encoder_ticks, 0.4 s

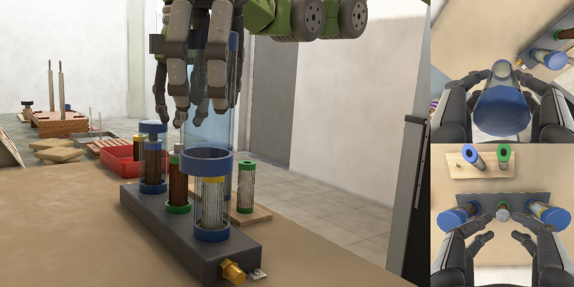R joints -30 18 54 37 125 141 45, 536 62 207, -1 -1 -100, -34 94 -1, 33, tips 18 -24 146, 18 24 146, -18 24 146, -18 -24 147. L joints 15 3 90 17 55 -141 106, 541 323 265, 0 -1 -100, -41 -91 1, 35, tips 19 25 145, 18 -26 145, -18 -26 145, -18 26 145. Torso joints 808. Base. Camera 617 707 300, -21 -95 -21, -98 21 3
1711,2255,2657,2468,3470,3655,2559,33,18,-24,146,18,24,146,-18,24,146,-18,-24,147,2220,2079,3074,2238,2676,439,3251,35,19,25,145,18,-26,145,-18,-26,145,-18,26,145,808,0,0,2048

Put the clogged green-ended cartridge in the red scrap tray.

1709,2260,2624,2469,3524,3584,2614,33,18,-24,146,18,24,146,-18,25,146,-18,-24,147,2230,2072,3044,2264,2651,467,3220,21,18,-14,123,20,27,110,-16,27,109,-16,-27,108,809,0,0,2048
